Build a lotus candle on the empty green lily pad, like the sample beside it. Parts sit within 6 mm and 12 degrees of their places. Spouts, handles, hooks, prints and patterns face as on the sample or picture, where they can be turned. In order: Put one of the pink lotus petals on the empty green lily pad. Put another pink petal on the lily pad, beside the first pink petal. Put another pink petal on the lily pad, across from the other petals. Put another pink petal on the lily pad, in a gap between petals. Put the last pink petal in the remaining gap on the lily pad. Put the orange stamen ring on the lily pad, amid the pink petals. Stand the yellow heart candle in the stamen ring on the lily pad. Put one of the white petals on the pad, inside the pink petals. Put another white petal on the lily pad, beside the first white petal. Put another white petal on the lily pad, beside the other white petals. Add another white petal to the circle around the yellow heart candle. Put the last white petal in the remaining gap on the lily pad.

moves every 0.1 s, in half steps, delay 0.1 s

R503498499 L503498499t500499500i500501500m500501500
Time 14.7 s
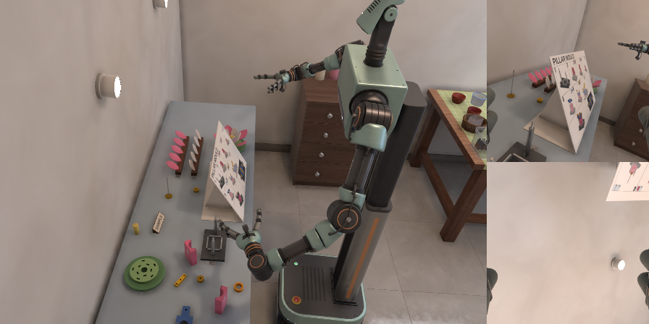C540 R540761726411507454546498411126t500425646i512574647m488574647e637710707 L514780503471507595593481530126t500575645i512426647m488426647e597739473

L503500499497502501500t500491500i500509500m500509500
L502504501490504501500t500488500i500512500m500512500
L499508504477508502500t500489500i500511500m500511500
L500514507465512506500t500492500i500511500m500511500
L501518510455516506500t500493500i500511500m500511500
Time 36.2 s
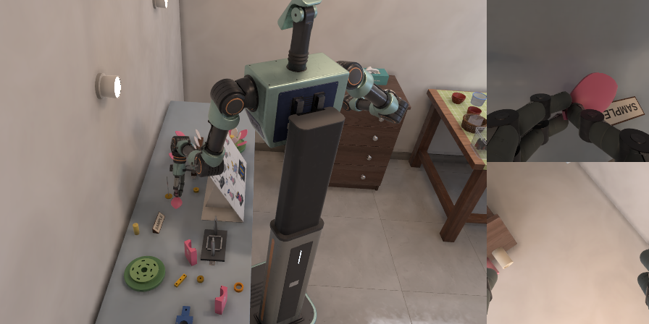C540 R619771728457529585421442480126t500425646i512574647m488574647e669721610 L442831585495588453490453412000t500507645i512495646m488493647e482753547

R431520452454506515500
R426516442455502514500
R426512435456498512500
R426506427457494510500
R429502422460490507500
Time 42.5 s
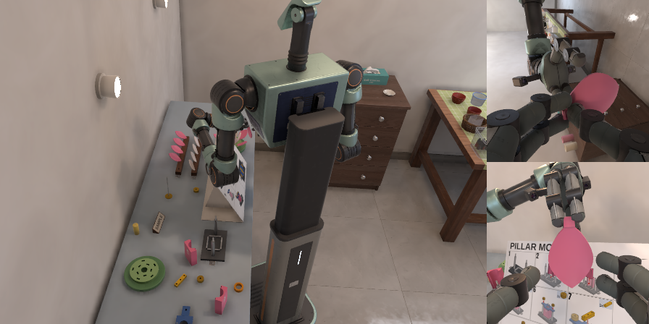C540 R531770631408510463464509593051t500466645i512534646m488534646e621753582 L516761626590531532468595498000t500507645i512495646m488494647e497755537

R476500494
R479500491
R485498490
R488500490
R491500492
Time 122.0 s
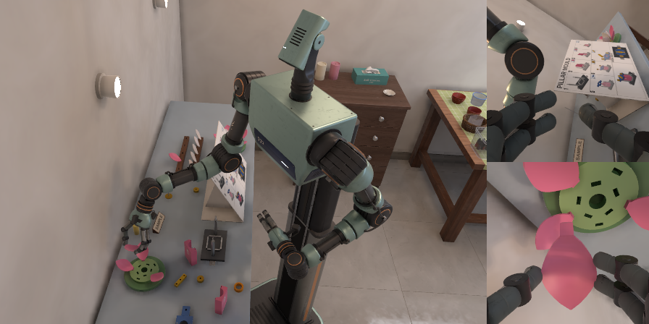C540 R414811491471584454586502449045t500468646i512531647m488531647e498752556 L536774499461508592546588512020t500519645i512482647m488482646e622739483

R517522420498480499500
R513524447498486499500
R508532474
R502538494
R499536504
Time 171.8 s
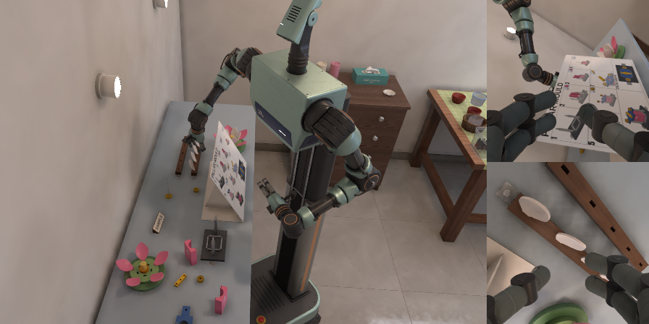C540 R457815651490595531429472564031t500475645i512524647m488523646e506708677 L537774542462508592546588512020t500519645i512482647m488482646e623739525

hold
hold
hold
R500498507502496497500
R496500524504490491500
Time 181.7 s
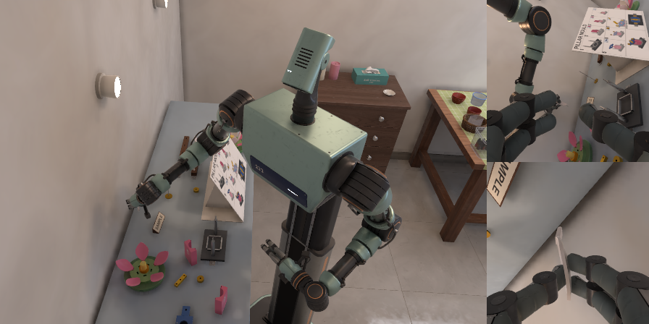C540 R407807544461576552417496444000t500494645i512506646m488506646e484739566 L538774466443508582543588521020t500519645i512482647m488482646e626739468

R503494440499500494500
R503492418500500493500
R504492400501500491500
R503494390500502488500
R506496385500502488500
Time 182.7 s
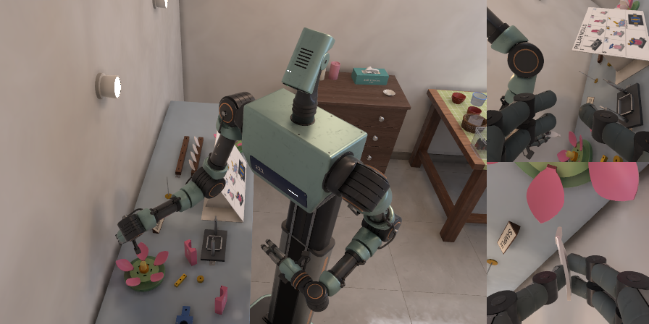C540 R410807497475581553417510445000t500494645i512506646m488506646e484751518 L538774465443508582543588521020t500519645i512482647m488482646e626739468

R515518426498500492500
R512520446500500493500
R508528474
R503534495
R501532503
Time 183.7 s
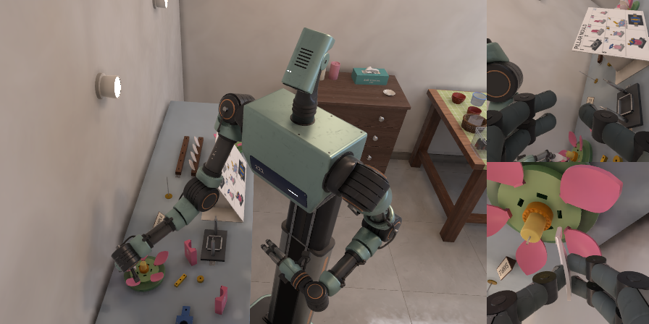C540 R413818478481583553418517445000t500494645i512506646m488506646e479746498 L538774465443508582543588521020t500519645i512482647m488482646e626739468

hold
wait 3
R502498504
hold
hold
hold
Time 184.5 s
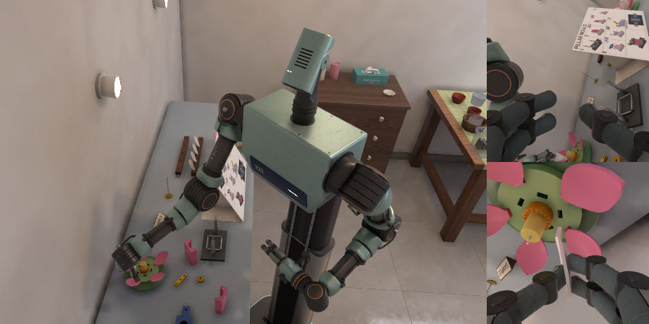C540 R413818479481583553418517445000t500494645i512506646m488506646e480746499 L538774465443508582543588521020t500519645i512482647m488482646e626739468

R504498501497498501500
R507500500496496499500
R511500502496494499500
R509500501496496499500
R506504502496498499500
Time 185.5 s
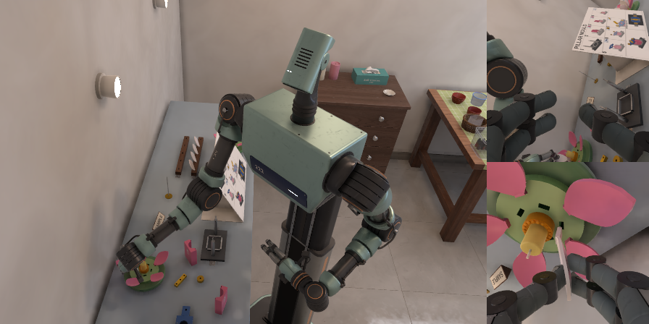C540 R414822479480585549420515442000t500494645i512506646m488506646e482748501 L538774465443508582543588521020t500519645i512482647m488482646e626739468

R502510501
R502510501
R502510501
R502508501
R502508501m500483491
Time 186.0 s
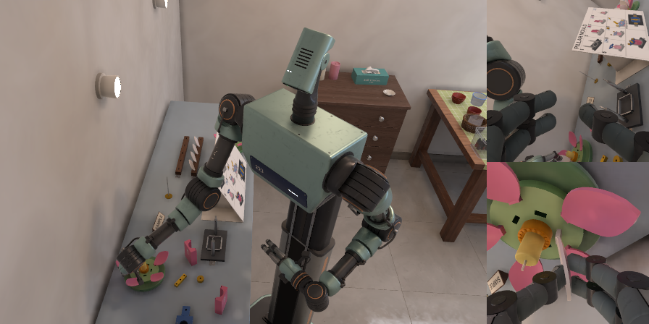C540 R414826479480585549420515442000t500494645i512506646m488506646e481747500 L538774465443508582543588521020t500519645i512482647m488482646e626739468

R502506501
R502504501
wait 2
Rt500515492i500487493m500487493
Rt500505498i500495498m500495498
Rt500499500i500501500m500501500
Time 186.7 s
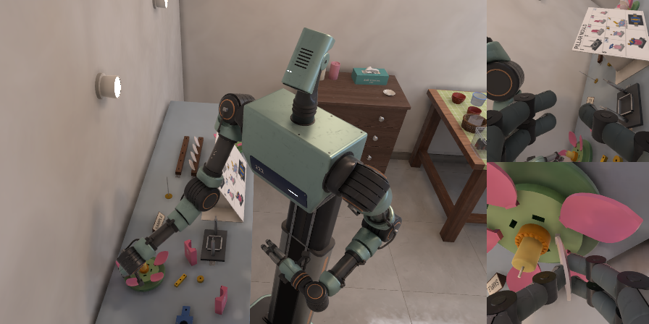C540 R414828479480585549420514442000t500492645i512507646m488507646e480746499 L538774465443508582543588521020t500519645i512482647m488482646e626739468

Rt500498500i500502500m500502500
Rt500497500i500503500m500503500
Rt500496500i500504500m500504500
Rt500491500i500509500m500508500
hold
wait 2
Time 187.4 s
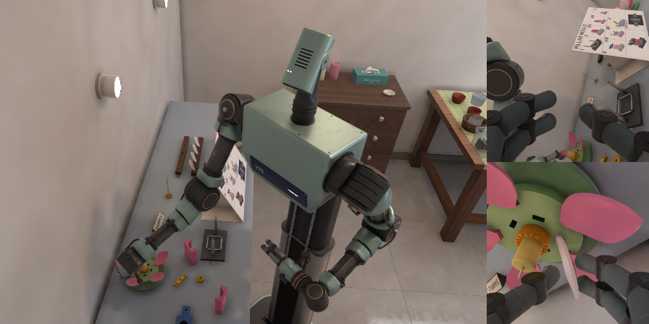C540 R414828479480585549420515442013t500484645i512515646m488514646e480746499 L538774465443508582543588521020t500519645i512482647m488482646e626739468

hold
Rm500501500
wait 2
R503484495
R508468488
R511456483
R513450484
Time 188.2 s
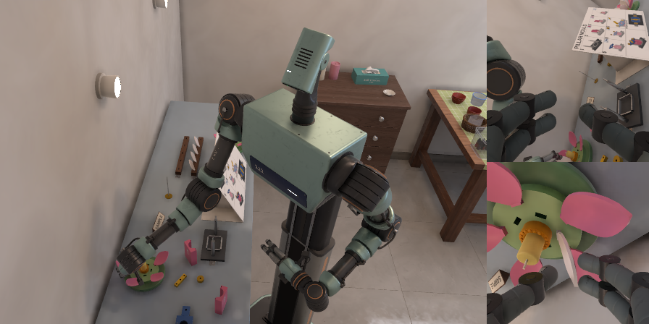C540 R415825477480585549420514442018t500482645i512517646m488517646e481747499 L538774465443508582543588521020t500519645i512482647m488482646e626739468

R521452504500504500500
R532460531500506500500
R540470567501510498500
R543482595501512498500
R543492609501514498500
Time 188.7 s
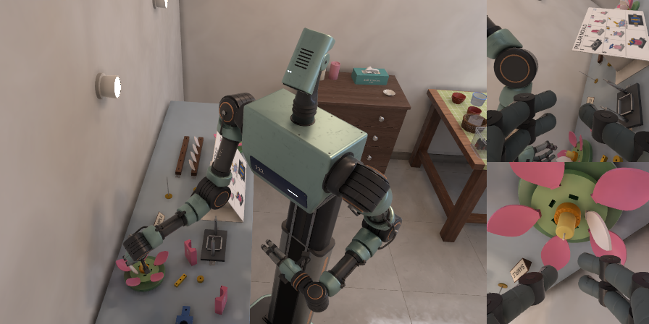C540 R423813485483585550417515446018t500482645i512517646m488517646e489751507 L539774465443508582543588521020t500519645i512482647m488482646e626739468

R543496614501514498500
R540498614502514497500
R540502614502514497500
R541504616504512498500
R541502616504512498500
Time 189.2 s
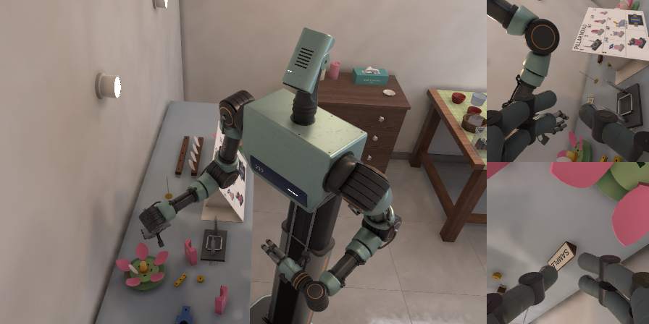C540 R433813512490585552412516456018t500482645i512517646m488517646e496753536 L539774466443508582543588521020t500519645i512482647m488482646e626739468

R541502613505512496500
R541502616507514497500
R539502616507514497500
R537502615505512496500
R537502615505512496500
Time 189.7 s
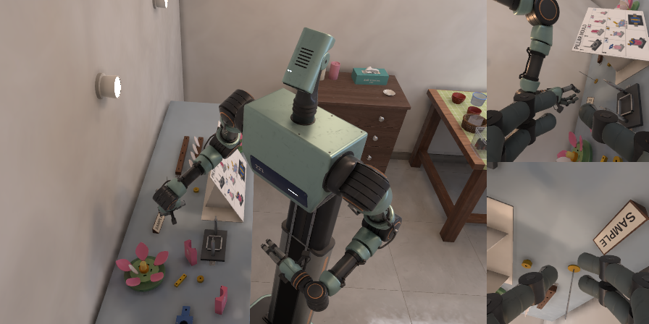C540 R445814547499582557408521468018t500482645i512517646m488517646e496742566 L539774466443508582543588521020t500519645i512482647m488482646e626739468

R536502612507514497500
R535500614507514497500
R533500615505514496500
R530500615506514494500
R526498617506516494500
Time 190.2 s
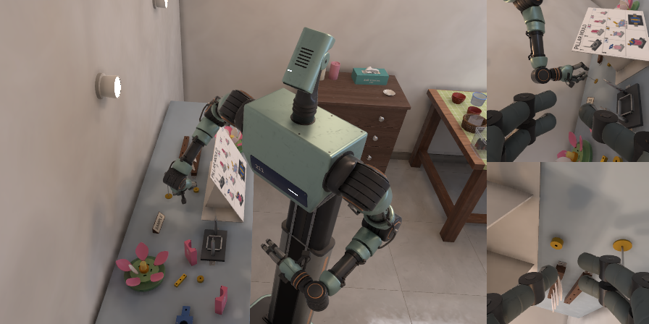C540 R455815578509579560405525481018t500482645i512517646m488517646e489719587 L539774466443508582543588521020t500519645i512482647m488482646e626739468

R517498616505516496500
R509498618504516498500
R493500620501518498500
R477502616500516500500
R467498610496514502500
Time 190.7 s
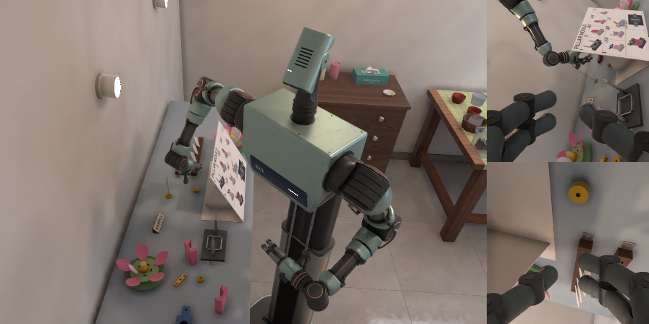C540 R457815610521577560404528496018t500482645i512517646m488517646e479701593 L539774466443508582543588521020t500519645i512482647m488482646e626739468

R464496603494514506500
R470492583493510507500
R482492565492506509500
R494508539
R501526520
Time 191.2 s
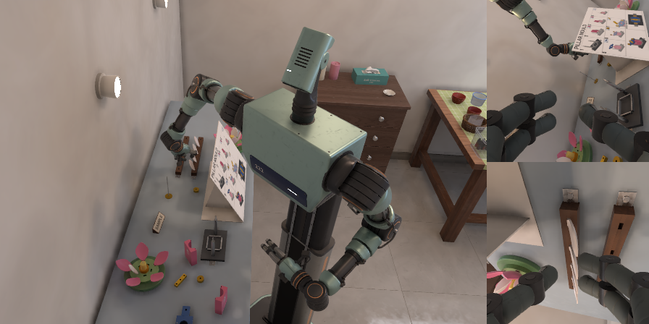C540 R449814633522582554403523504018t500482645i512517646m488517646e475698593 L538774466443508582543588521020t500519645i512482647m488482646e626739468

R506530506
R503524502
R502514501
R503506499
hold
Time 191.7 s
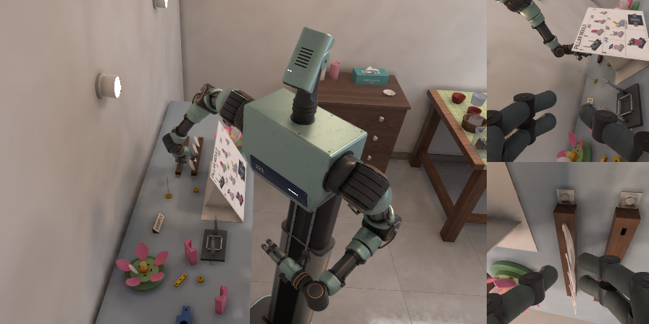C540 R450821635522582553403523504018t500482645i512517646m488517646e481708591 L539774466443508582543588521020t500519645i512482647m488482646e626739468

hold
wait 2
R499498497
R499498494
hold
hold
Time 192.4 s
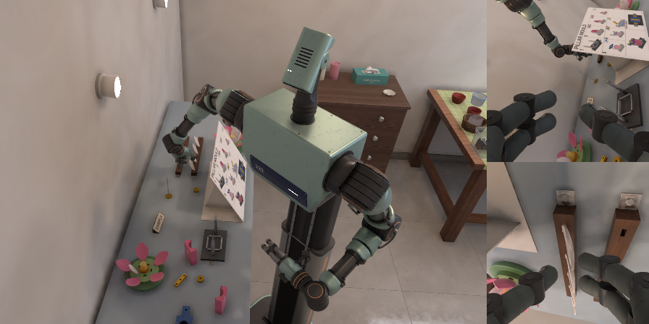C540 R450821635521582554403523504018t500482645i512517646m488517646e481708591 L539774466443508582543588521020t500519645i512482647m488482646e626739468

hold
R501508503502498501500
R502520508
R503524509501498503500
R503522509
R505520508
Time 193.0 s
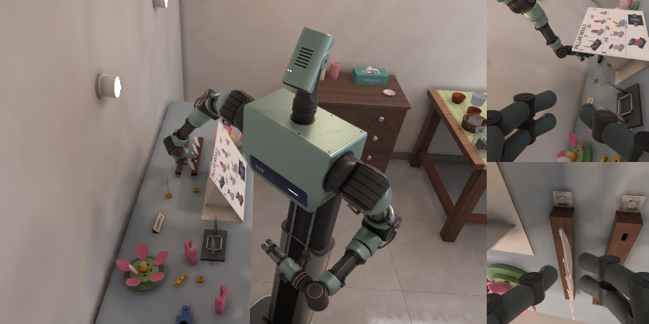C540 R450824636520582554403522503018t500482645i512517646m488517646e483713589 L539774466443508582543588521020t500519645i512482647m488482646e626739468

R506518506
R504512505
R504508505
R503504502
hold
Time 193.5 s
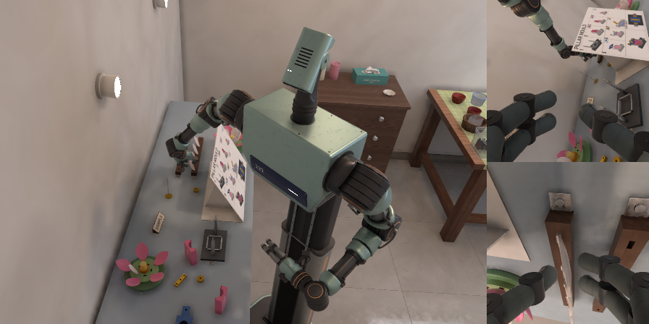C540 R451830639520582554402522503018t500482645i512517646m488517646e484719585 L539774466443508582543588521020t500519645i512482647m488482646e626739468

hold
hold
Rt500504500i500495500m500495500
hold
Rt500504500
Rt500504500i500495500m500495500
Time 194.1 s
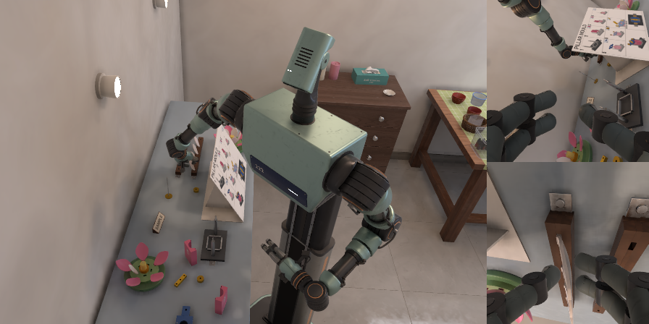C540 R451830639519582554402522502011t500485645i512513647m488513647e484720585 L539774466443508582543588521020t500519645i512482647m488482646e626739468

Rt500504500i500495500m500495500
Rt500504500i500495500m500495500
Rt500504500i500495500m500495500
Rt500504500i500495500m500495500
R499494497t500502500
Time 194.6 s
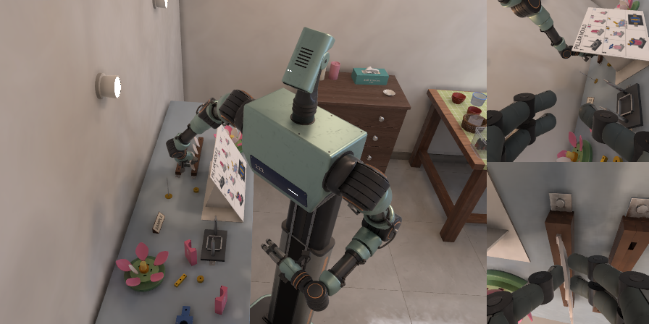C540 R451830639519582554402522502000t500490645i512507647m488507647e484720585 L539774466443508582543588521020t500519645i512482647m488482646e626739468

R499486497t500507496i500495497m500494497
R500478500t500516491i500489493m500488493
R500474500t500522487i500484491m500484491
R502472489501496498500t500520488
R509472468505488496500t500520489
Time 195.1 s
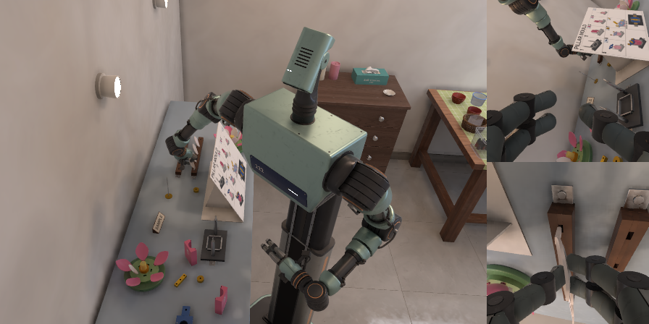C540 R451826639519582555402522502000t500493644i512505646m488505646e484715588 L539774466443508582543588521020t500519645i512482647m488482646e626739468

R515472441509480494500
R521474416510472492500
R525476404509466494500
R522474390508462495500
R516476381507462497500
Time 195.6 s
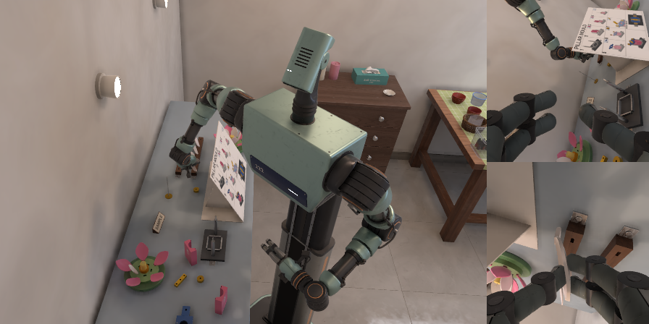C540 R454820623511577563405527483000t500493644i512505646m488505646e484705594 L539774466443508582543588521020t500519645i512482647m488482646e626739468

R504478376502462497500
R493480379499464497500
R485484380497464498500
R482486378495462497500
R482488381494462498500
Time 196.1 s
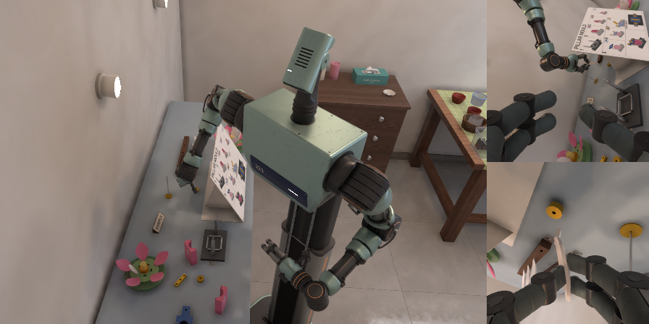C540 R453814587487576564419529449000t500493644i512505646m488505646e491709594 L539774466443508582543588521020t500519645i512482647m488482646e626739468

R480488381493462500500
R480488381493462500500
R480488381492462497500
R479488379492460497500
R478490383493462500500
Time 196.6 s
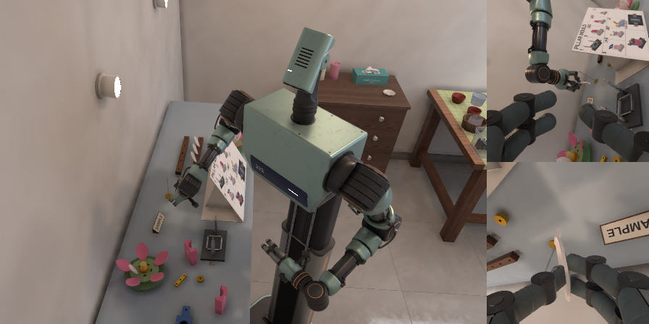C540 R447811555468580550443526422000t500493644i512505646m488505646e504726585 L539774466443508582543588521020t500519645i512482647m488482646e626739468

R478490380493462500500
R478488380493462500500
R477490382493462500500
R477492382494462498500
R478492380494460498500
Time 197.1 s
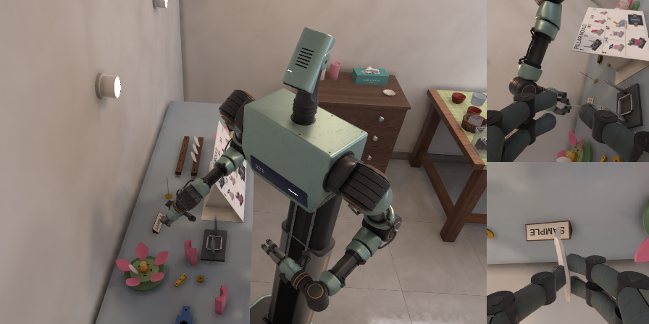C540 R440809523454583531473520406000t500493644i512505646m488505646e516742566 L539774466443508582543588521020t500519645i512482647m488482646e626739468

R477494382494462501500
R477496385494462501500
R474498383494460501500
R472504389496462502500
R473512399498464503500
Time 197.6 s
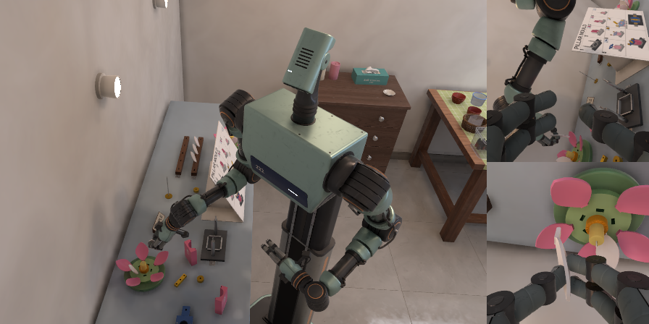C540 R434808493447584512505517402000t500493644i512505646m488505646e521752542 L539774466443508582543588521020t500519645i512482647m488482646e626739468

R471524424501470503500
R474534452501478503500
R485542478499488502500
R496546495
R501538503
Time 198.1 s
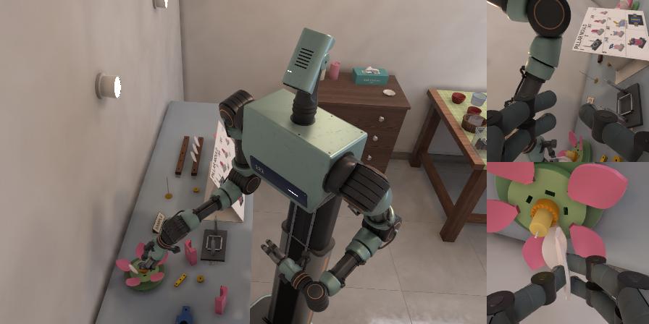C540 R427816475444583499528517405000t500493644i512505646m488505646e517754530 L538774465443508582543588521020t500519645i512482647m488482646e626739468

R502524501
R502512501
R502506501
hold
R500500500
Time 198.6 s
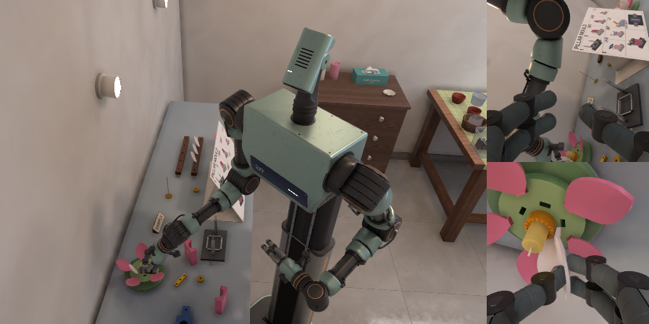C540 R427822475444583498528517405000t500493644i512505646m488505646e516754529 L539774465443508582543588521020t500519645i512482647m488482646e626739468

hold
Rt500519490m500484492
hold
hold
R501500503
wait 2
R502498501498498499500
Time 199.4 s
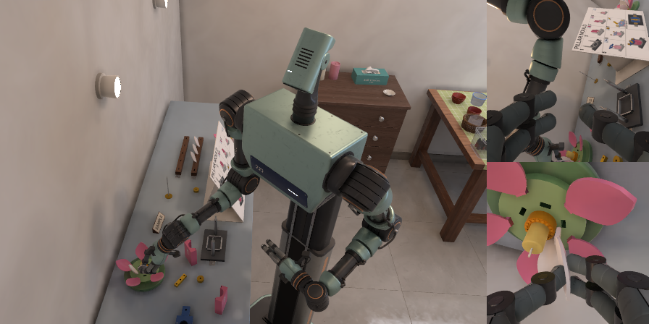C540 R427822475444583498528517405000t500493644i512505646m488505646e515754530 L539774466443508582543588521020t500519645i512482647m488482646e626739468

R503500499498488496500
R503504499497480493500
R502508501497484493500
R501510503
R502510501
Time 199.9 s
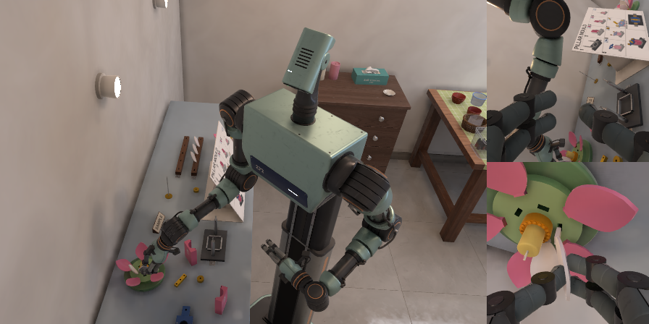C540 R427823475448585491537514408000t500493644i512505646m488505646e514754533 L539774466443508582543588521020t500519645i512482647m488482646e626739468

R501510498
R501510498
R500510500
R500508500
R500508500
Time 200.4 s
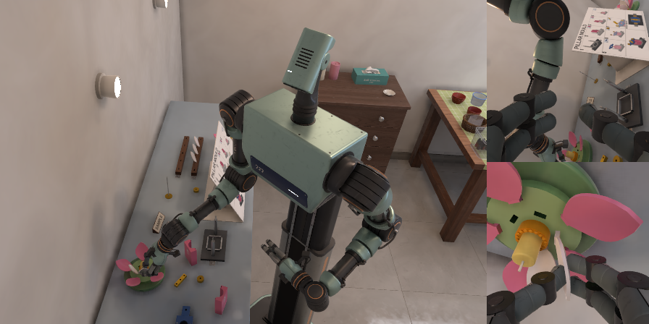C540 R427826475448585491538513408000t500493644i512505646m488505646e513754533 L539774465443508582543588521020t500519645i512482647m488482646e626739468

R502504501
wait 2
Rt500510495i500492496m500492496
Rt500501500i500499500m500499500
Rt500499500i500501500m500501500
Rt500497500i500503500m500502500
Rt500497499i500504499m500503499
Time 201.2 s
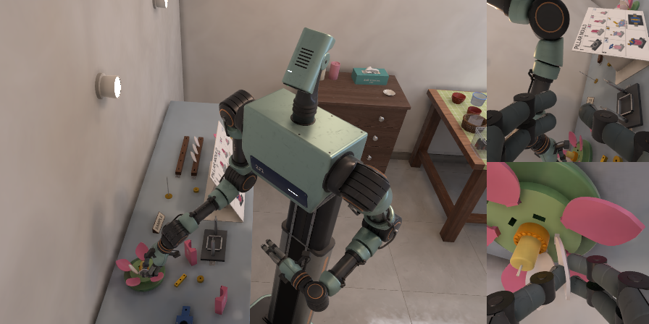C540 R427827475448585491538513408000t500492645i512506646m488506646e513754533 L539774466443508582543588521020t500519645i512482647m488482646e626739468

Rt500492500i500509500m500509500
Rm500509500
Rm500507501
Rt500498501
Rt500499501
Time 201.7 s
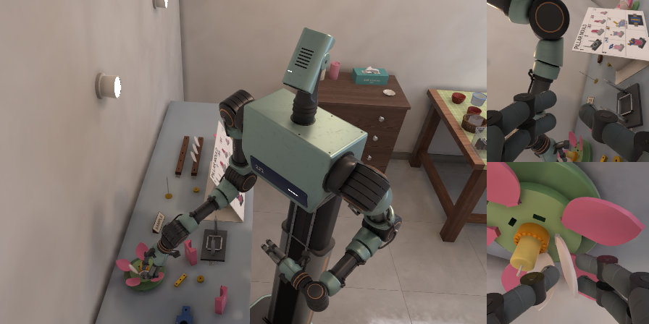C540 R427827475448585491538513408015t500483645i512515646m488515646e513754533 L539774466443508582543588521020t500519645i512482647m488482646e626739468

Ri500501500m500501500
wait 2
R506488502
R512472503
R521456504
R526446508501496498500
R527452518502484497500
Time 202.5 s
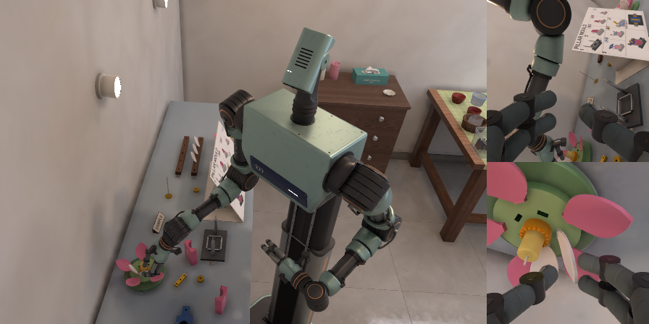C540 R429823475448585491538513408017t500482646i512517646m488517646e516754534 L538774466443508582543588521020t500519645i512482647m488482646e626739468

R527464527502470494500
R528476537502458489500
R528482545503450485500
R526488548504448483500
R527490546504448486500
